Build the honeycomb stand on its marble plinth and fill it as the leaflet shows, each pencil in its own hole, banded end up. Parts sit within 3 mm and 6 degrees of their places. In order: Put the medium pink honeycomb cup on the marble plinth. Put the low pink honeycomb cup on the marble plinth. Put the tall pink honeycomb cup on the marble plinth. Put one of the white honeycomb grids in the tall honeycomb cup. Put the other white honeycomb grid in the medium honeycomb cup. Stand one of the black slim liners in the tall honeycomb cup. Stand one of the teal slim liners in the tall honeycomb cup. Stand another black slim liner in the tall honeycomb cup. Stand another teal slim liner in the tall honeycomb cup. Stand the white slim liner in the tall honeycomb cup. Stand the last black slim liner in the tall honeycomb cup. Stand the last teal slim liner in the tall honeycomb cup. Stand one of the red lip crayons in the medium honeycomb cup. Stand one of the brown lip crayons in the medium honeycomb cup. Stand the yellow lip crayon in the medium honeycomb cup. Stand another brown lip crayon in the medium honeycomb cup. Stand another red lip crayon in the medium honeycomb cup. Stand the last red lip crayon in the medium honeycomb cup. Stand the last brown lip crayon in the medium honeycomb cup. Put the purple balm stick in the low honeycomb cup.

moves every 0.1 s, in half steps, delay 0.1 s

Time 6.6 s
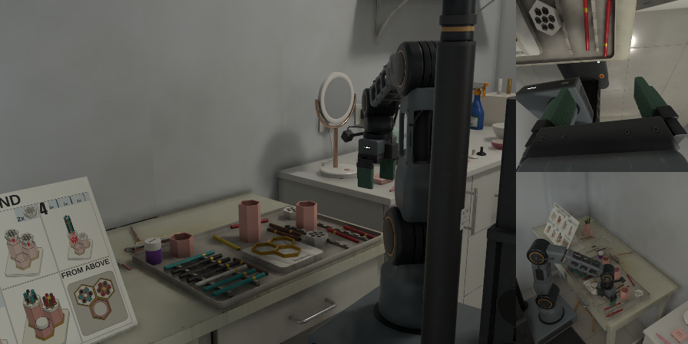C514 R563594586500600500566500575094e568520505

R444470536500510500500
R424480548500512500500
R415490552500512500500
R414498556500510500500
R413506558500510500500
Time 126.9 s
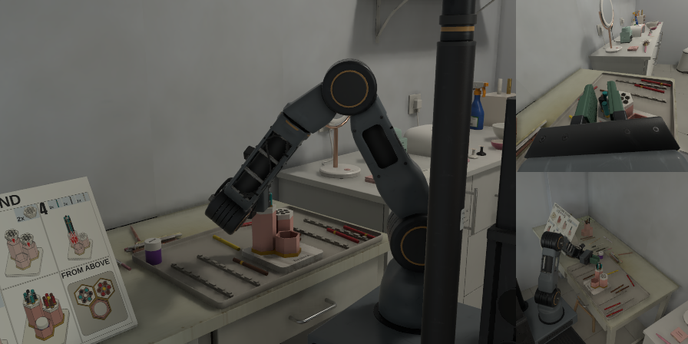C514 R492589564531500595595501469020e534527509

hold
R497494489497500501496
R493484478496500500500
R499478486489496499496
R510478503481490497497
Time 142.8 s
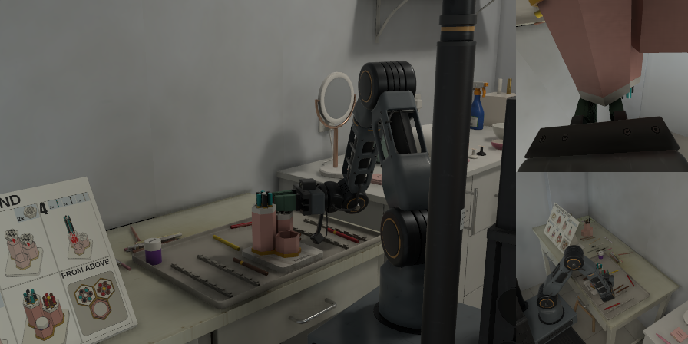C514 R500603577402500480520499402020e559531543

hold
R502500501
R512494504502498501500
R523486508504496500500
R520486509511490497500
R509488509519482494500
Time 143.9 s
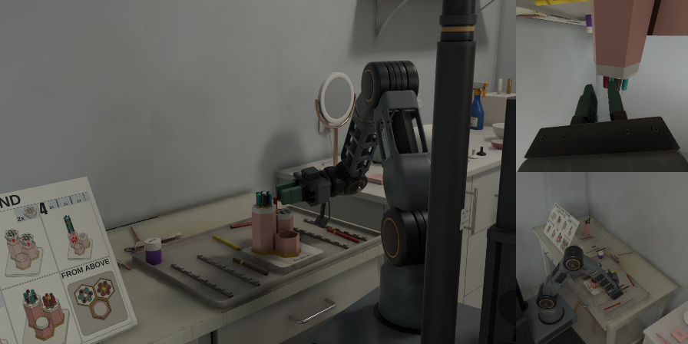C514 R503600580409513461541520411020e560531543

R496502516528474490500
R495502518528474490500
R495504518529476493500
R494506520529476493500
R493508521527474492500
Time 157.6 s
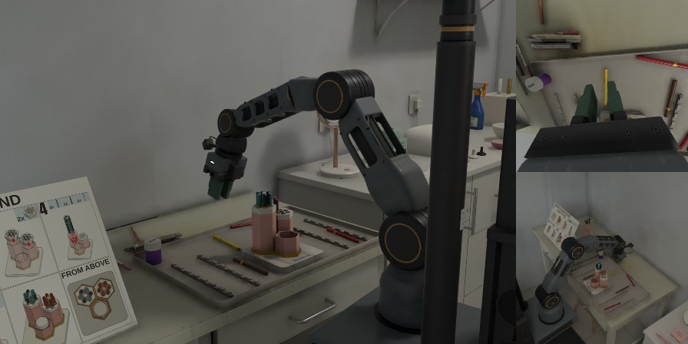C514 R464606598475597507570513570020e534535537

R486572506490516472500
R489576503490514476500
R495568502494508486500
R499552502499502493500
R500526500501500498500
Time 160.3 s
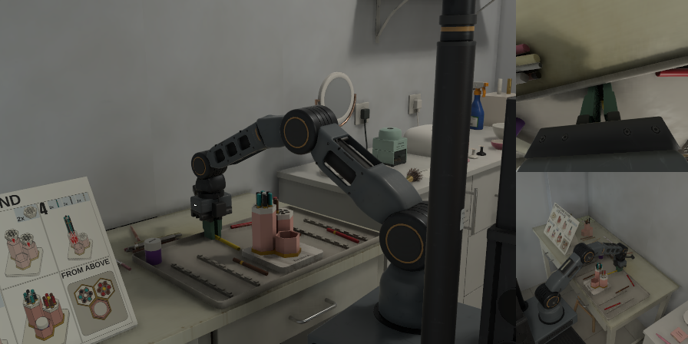C514 R460633599499600500580500560009e520553547

R501458498501498503500
R501436498504494514500
R503424495508488523500
R508418493512484529500
R511422492511482531500
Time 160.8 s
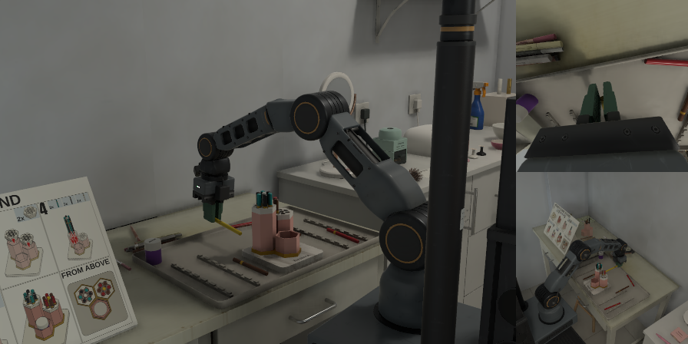C514 R460619598487599504576507565009e525545543

R515426492511482531500
R519424490513482532500
R524426488513482532500
R529430488511482531500
R532432487510482532500
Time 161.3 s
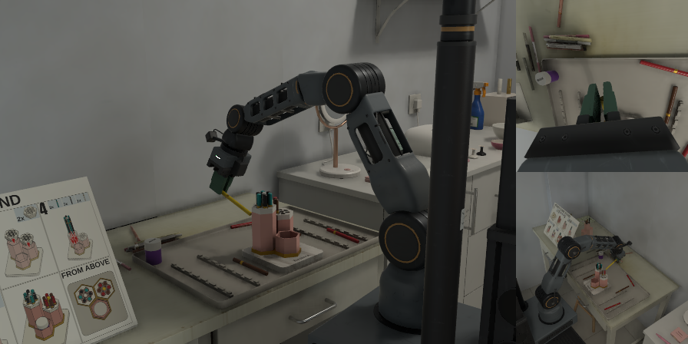C514 R465599596458590511560519578009e540530533

R534432487512480533500
R537436486513480532500
R540440485513482532500
R541444483511482531500
R541446483511482531500
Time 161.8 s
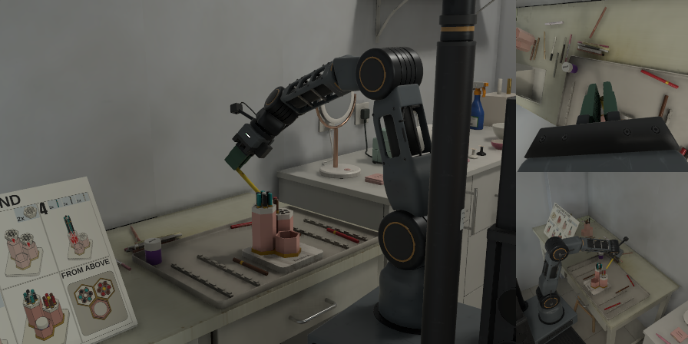C514 R477580592430570510537525590009e558522519

R543452482513480532500
R544456481513480532500
R544460481513482532500
R542464481513482532500
R542470481513480532500
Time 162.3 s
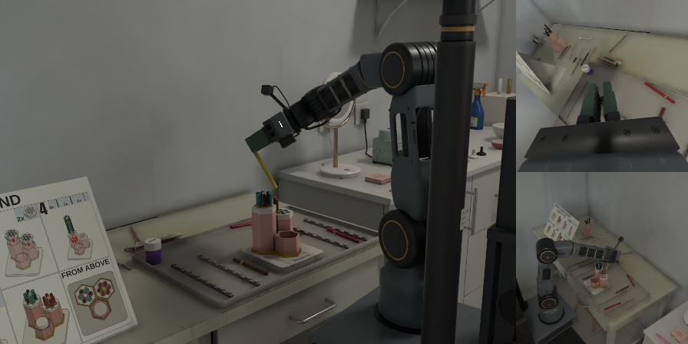C514 R488568587411546503515521597009e565520511

R541476479513480532500
R539482478511482531500
R537488477510482532500
R532496478512480533500
R530502478513480532500
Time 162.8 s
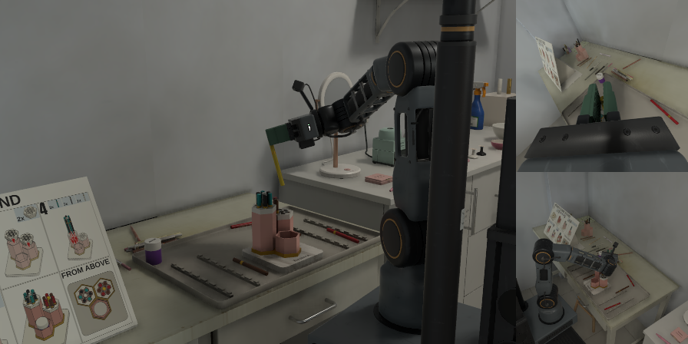C514 R499564581402518491493511599009e566520510

R526510477512482529500
R519518476509484525500
R512534482506488519500
R505546487
R501550494501498503500
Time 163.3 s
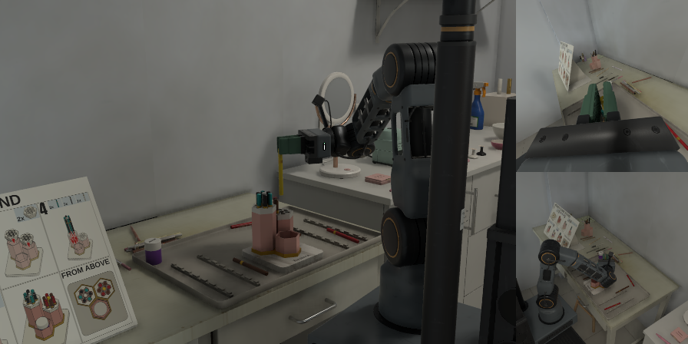C514 R503569576402500480480501598009e565521516

R499542497
R500526500
hold
hold
hold
R500508500
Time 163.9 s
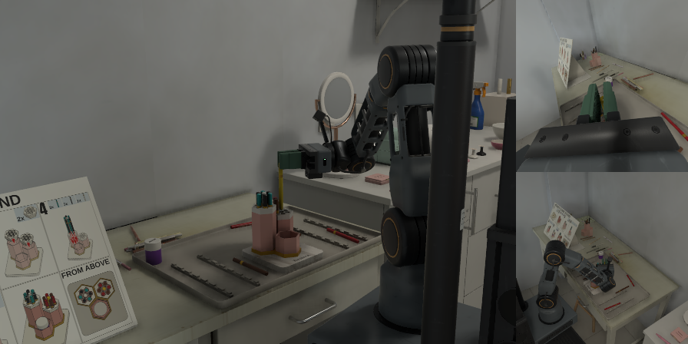C514 R504577575402500480480501598009e564522522

R500516500
R500528500
R500540500
R500558500
R500568500
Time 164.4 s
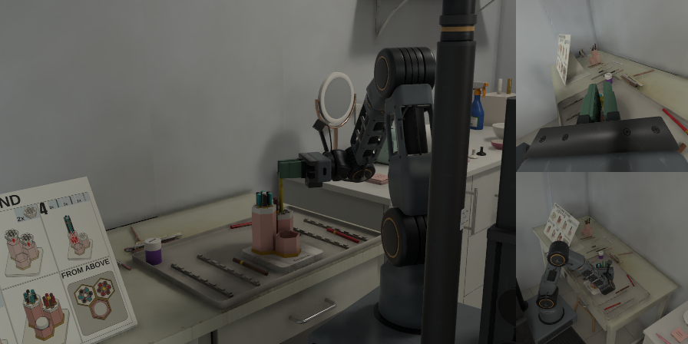C514 R504586575402500480480500598009e563524529

R500562500
R500550500
R500536500
R500524500
R500512500
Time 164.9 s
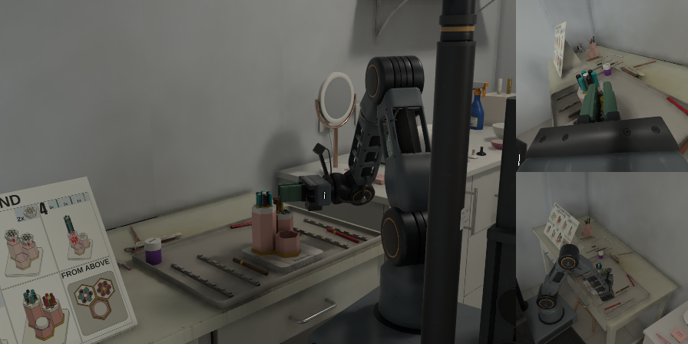C514 R504598575402500480480501598009e562528538

hold
hold
R500500500500500500511
hold
hold
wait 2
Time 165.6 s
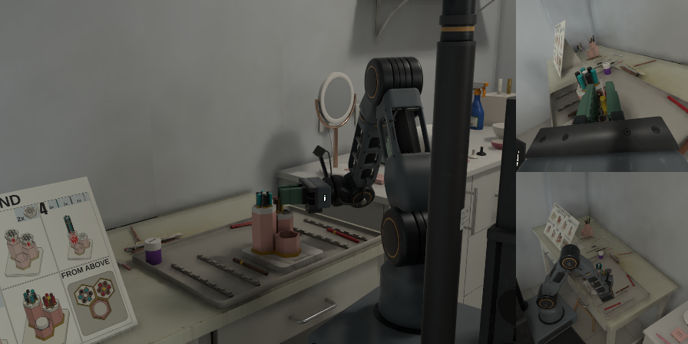C514 R504598575402500480480500598020e562528539

hold
hold
hold
R514494503499500497496
R528488508498502495500
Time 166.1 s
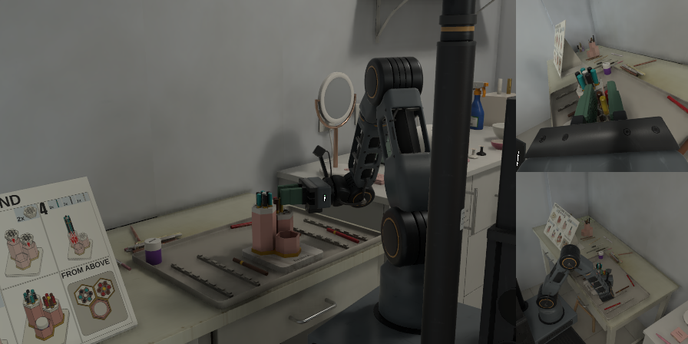C514 R504598576402501480480501598020e562528538

R527490510496508486496
R518496509493512478500
R512500511492514473500
R513504514491516470500
R510508515490516468500
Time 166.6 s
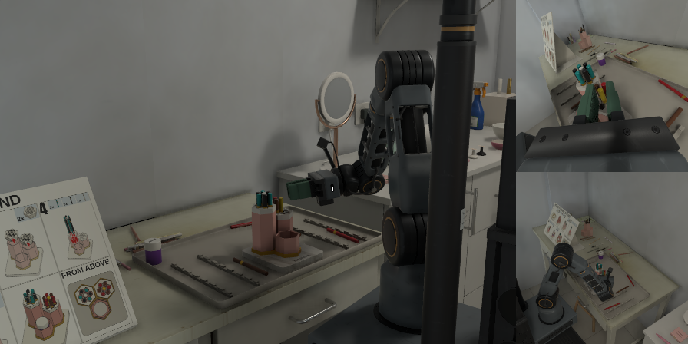C514 R509597578402516488490509599016e565525531

R509512516488516467500
R508514518488518467500
R508516518490518468500
R508518518490516468500
R508520518490516468500
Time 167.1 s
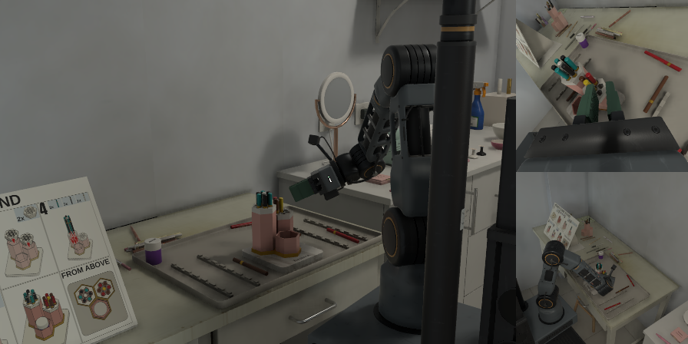C514 R512601583410544500509519598016e566522521

R510520519490516468500
R508522518490516468500
R508524520490518468500
R508526520490518468500
R508526518490516468500
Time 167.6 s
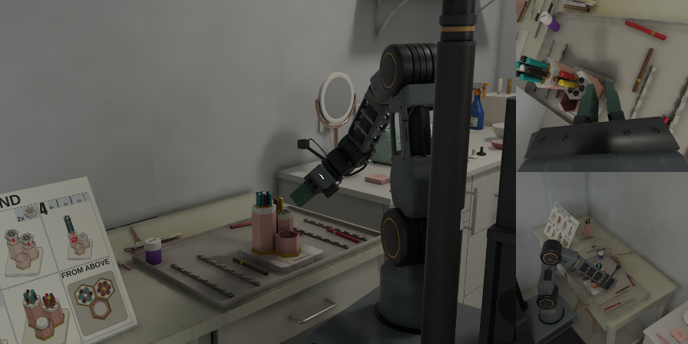C514 R514606588428569507531522593016e565521518

R506526519490516468500
R507526517490518468500
R507528517490518468500
R508528515489516469500
R506528514487516468500
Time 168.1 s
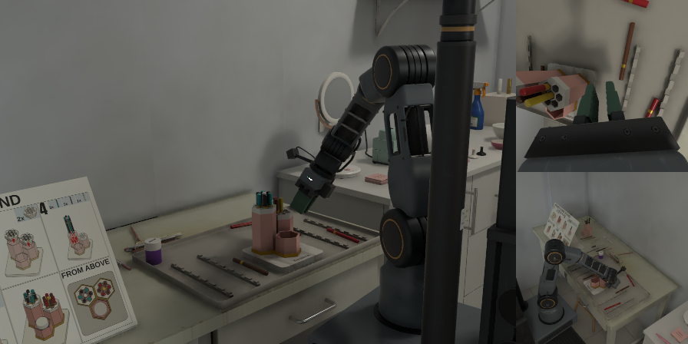C514 R516614593453588509550518584016e562522521

R505526512488518467500
R505526512490518468500
R506526510490518468500
R507526508490516468500
R506524506492516468500
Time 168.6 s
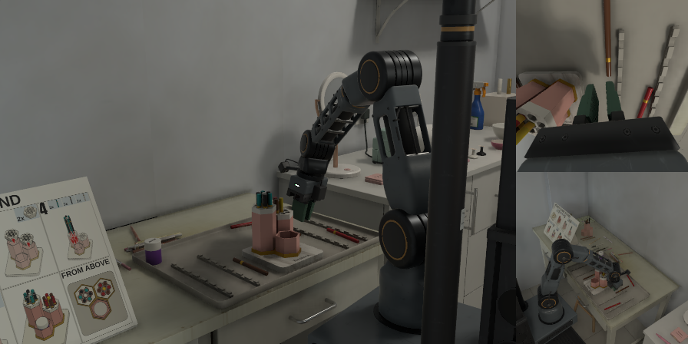C514 R517621596481598505567509574016e557524528

R507524504492516473500
R504528502494510481500
R502530501496504491500
R501520498497502496500
hold
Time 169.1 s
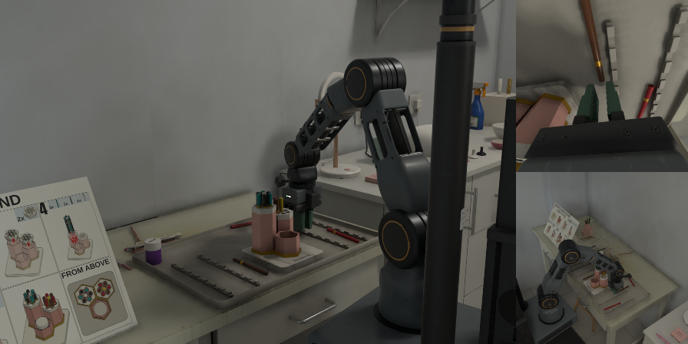C514 R519628596499600500574501567016e551528536

hold
hold
R500512500
R500524500
R500526500
R500520500
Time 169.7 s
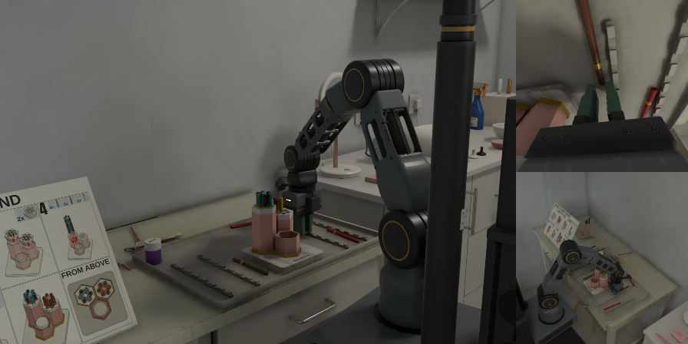C514 R518632596499600500574501567016e550530538

hold
hold
hold
R500500500502500501496
hold
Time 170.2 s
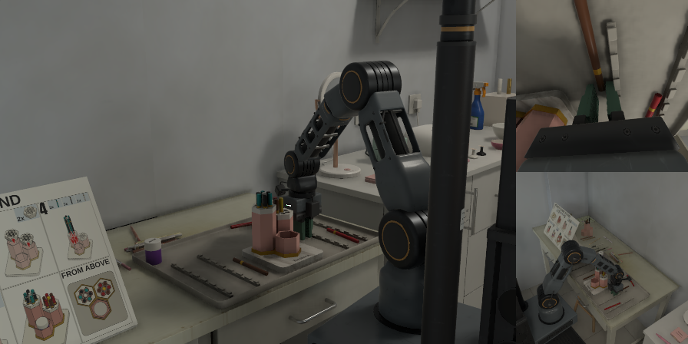C514 R518634596499600500574501567016e550530538

R500500500500500500496
R500500500500500500497
hold
R500500500500500500497
hold
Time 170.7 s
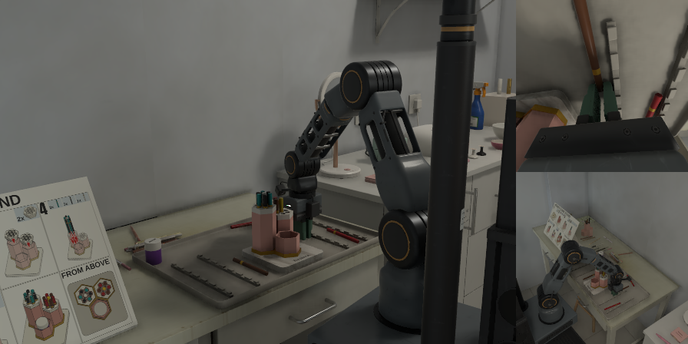C514 R519634596499600500574500567009e550530538

hold
R500496500
R500480500498502499500
R499462497496504500500
R495454493488510505500
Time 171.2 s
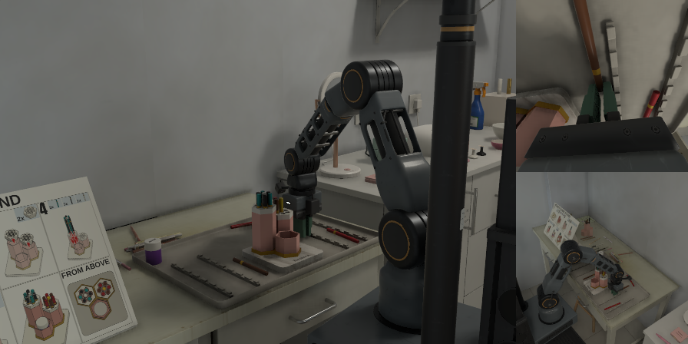C514 R518630596499600499575501566009e551529537

R492454489480518508500
R490456485473524508500
R490456485473524508500
R491456484473524508500
R489456483472524510500
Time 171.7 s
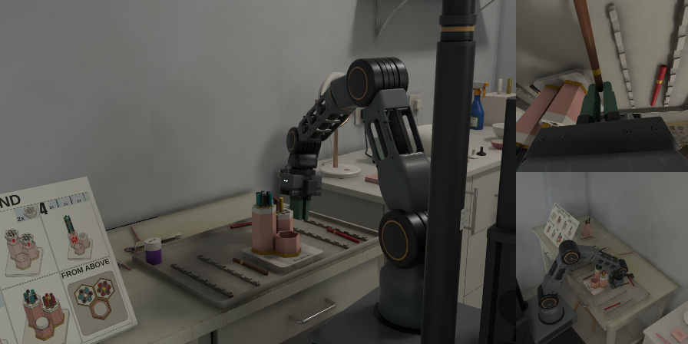C514 R516619593491598481585518550009e553528536

R487456482470526509500
R489456483470526509500
R490454481472526510500
R490454481472524510500
R491454484473524508500
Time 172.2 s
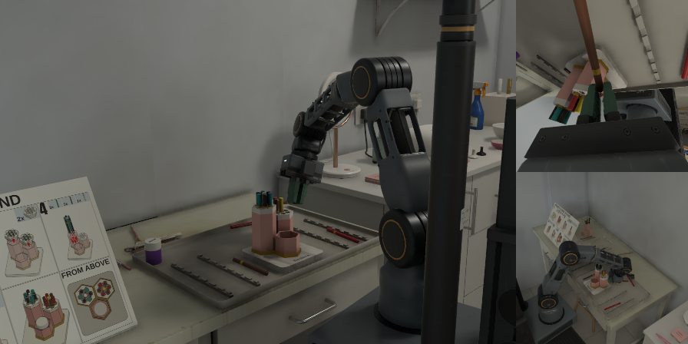C514 R513606588475588460591535521009e555528536

R490454485473524508500
R491452484472526510500
R492454482472526510500
R491456484472524510500
R490458485472524510500
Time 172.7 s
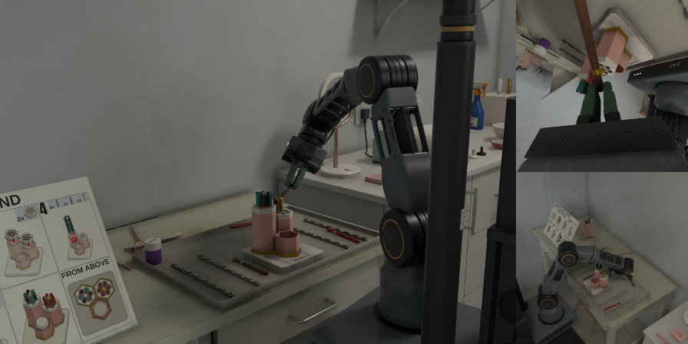C514 R511594583458574447589544490009e557527535

R491458486470524509500
R491458486470524509500
R490460488473526508500
R492460489473526508500
R492462489472524510500
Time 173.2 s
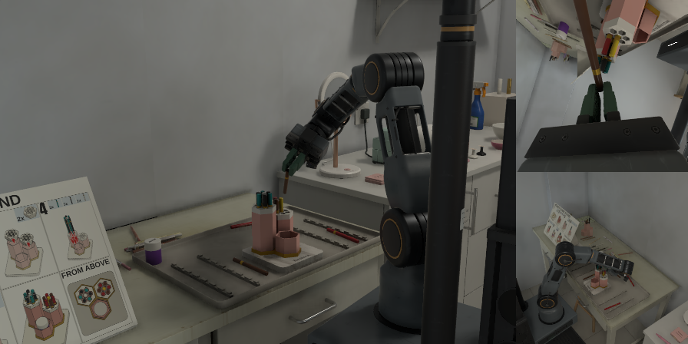C514 R508583580439555442579544459009e560526533

R493464492472524510500
R492468494473526508500
R494470494473526508500
R494472494472524510500
R493472496472524510500
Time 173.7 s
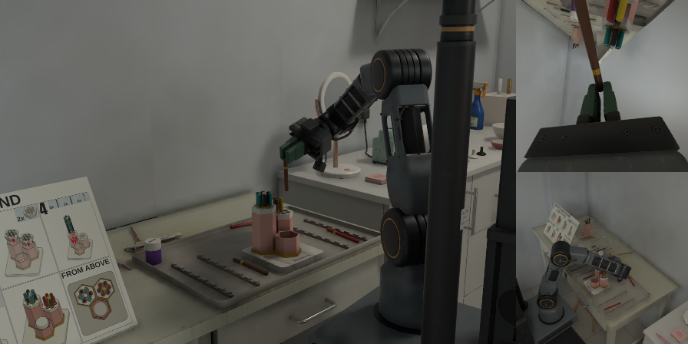C514 R507574578422534447563536431009e562524529

R494476499472526510500
R496480500472526510500
R495484502473524508500
R495486502473524508500
R494490503472526510500
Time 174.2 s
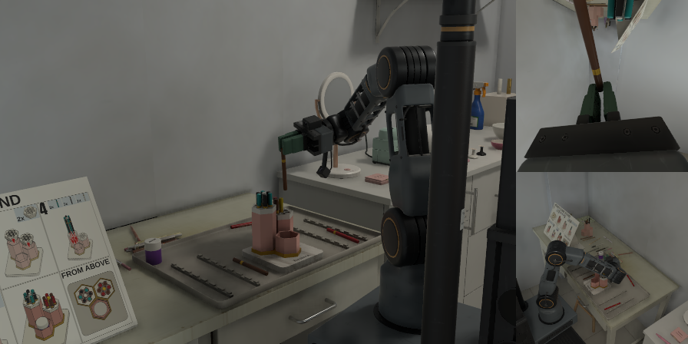C514 R505568578410515460542520412009e564522524

R494494506472526510500
R494496506475524509500
R494502506478520507500
R494520503486514504500
R495538502493506501500
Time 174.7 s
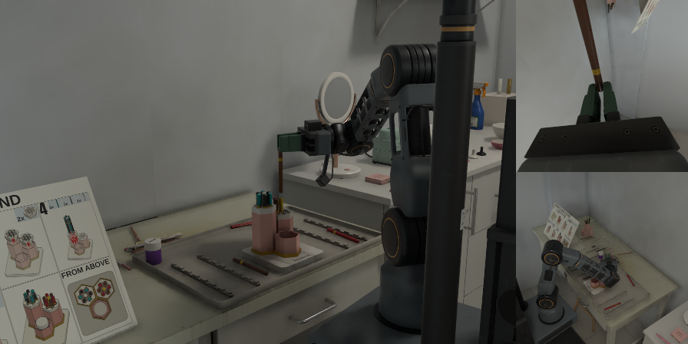C514 R503567579402501478522501402009e565521520

R496544500497502501500
R498540499
R500524500
hold
hold
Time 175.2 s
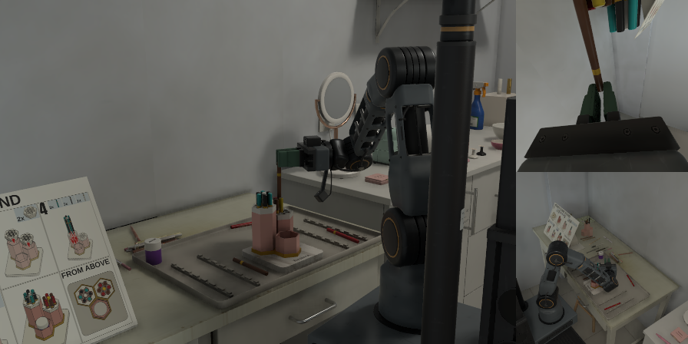C514 R503576579402500480520499402009e564523525

hold
R500506500
R500512500
R500514500
R500512500
hold
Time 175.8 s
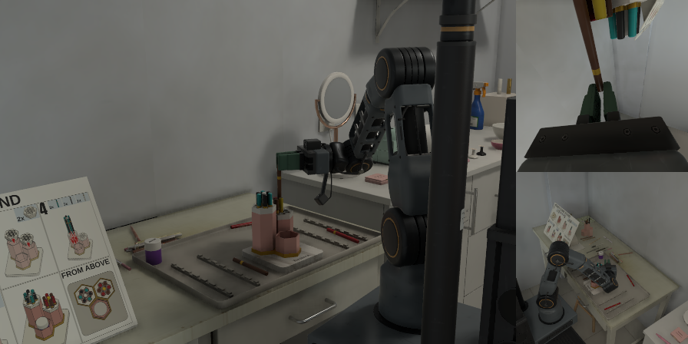C514 R503579579402500480520499402009e564523526

R500502500
hold
hold
R500522500
R500546500
R499562502
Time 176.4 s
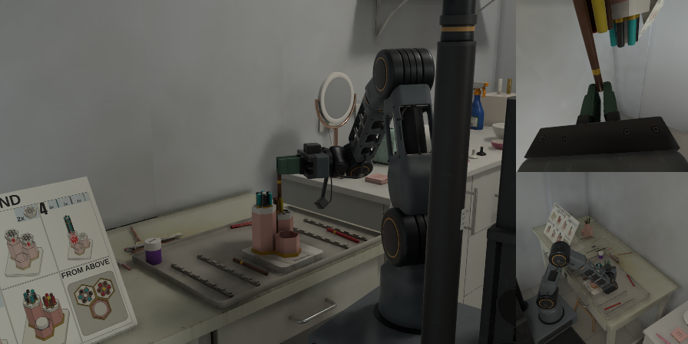C514 R503582579402500480520499402009e563524528

R500562500
R500548500
R500532500
hold
R500504500
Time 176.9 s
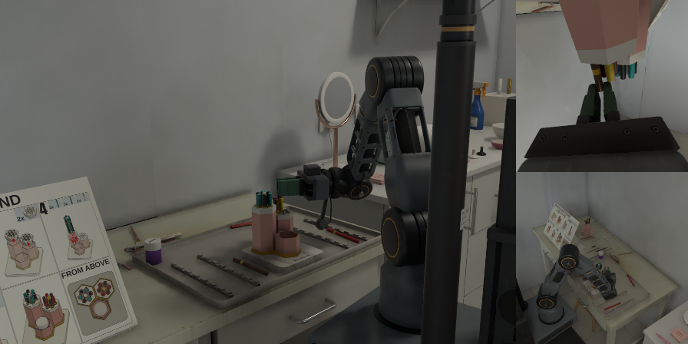C514 R503595579402500480520499402009e562528538

hold
R500500500
R500500500500500500511
hold
hold
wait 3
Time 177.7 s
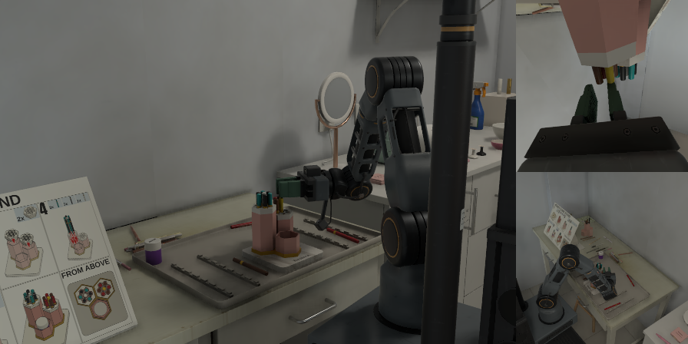C514 R503595579402500480520499402020e562528538

hold
hold
hold
hold
hold
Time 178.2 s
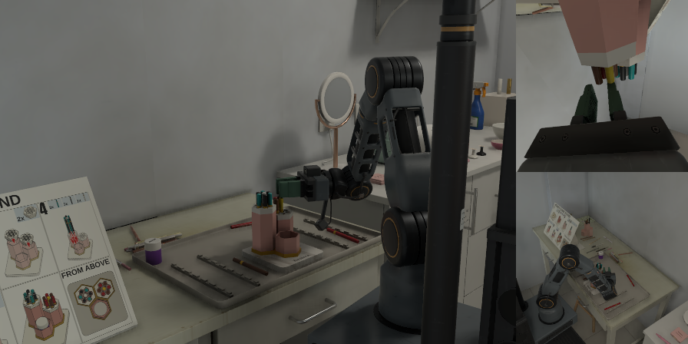C514 R503595579402500480520499402020e562528538

R503498499500500500495
R515494501501498498500
R527488505504496497500
R529490504512490495500
R524496502520482492500
R522500501525476491500
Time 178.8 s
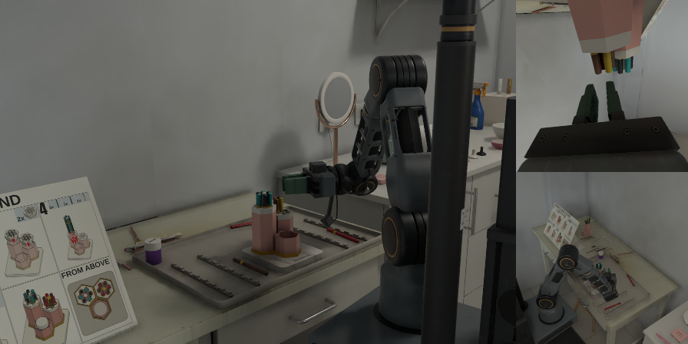C514 R507593580403503476524503403015e564527537

R522504501528474490500
R523506499528476490500
R525508500529476488500
R527510501529474488500
R527512501527474487500
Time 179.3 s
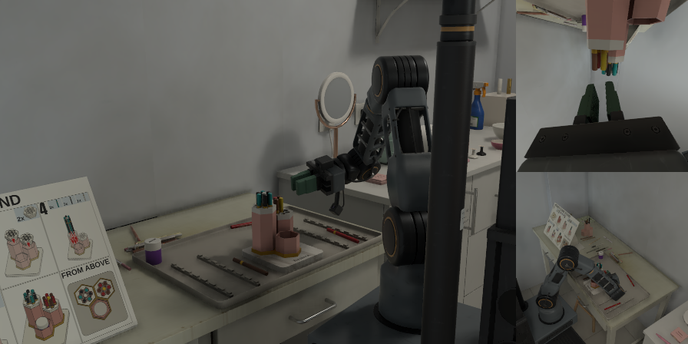C514 R514594580412522457548525416015e565528538

R529514502526474489500
R530516500528474490500
R531518501529476488500
R531518501529476488500
R532518504527476487500
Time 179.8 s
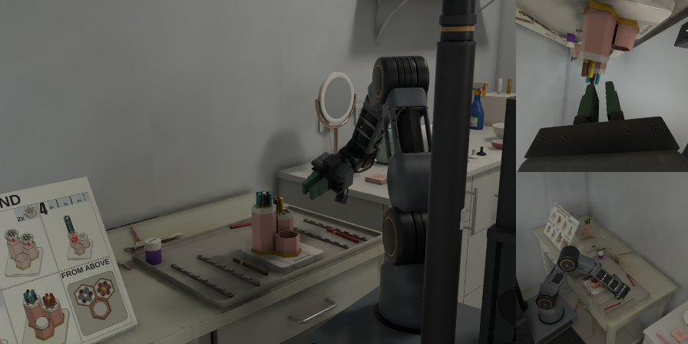C514 R522599580427543447568538437015e565528538

R532522504526474489500
R532522504528474490500
R532524504529474488500
R532524504527476487500
R532524504527476487500
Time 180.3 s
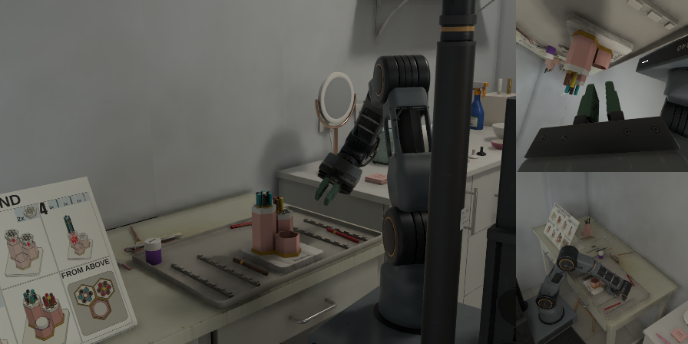C514 R531605581446564446584543466015e565527537

R532524504529474488500
R531524505529474488500
R530526507527476487500
R528526506527476487500
R527524505528476490500
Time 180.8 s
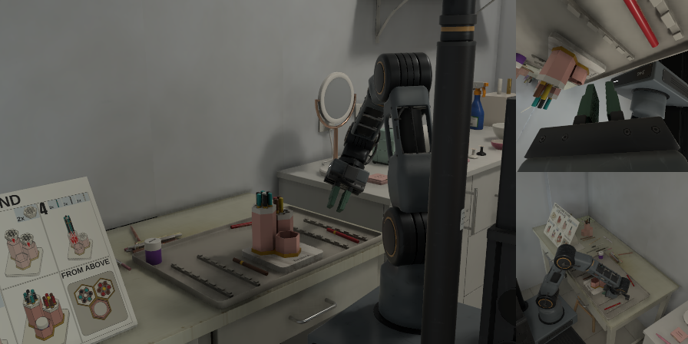C514 R539611582463580453592539494015e565526534

R527524505528474490500
R527524505529474488500
R524524506529476488500
R521524507527476487500
R520522506527476487500
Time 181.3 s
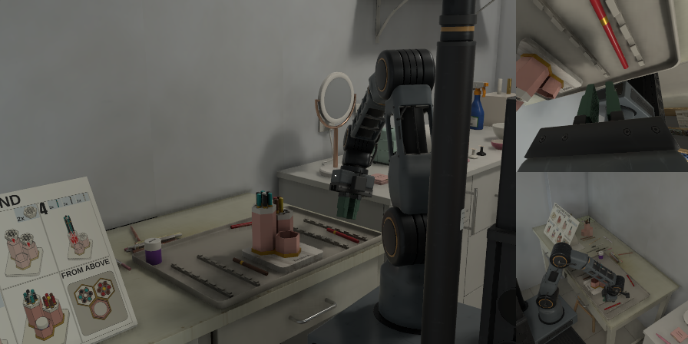C514 R546617584481593470593527524015e565524529

R517522507529476488500
R515520506529476488500
R512520507526476489500
R511520506524478490500
R507526504517484493500
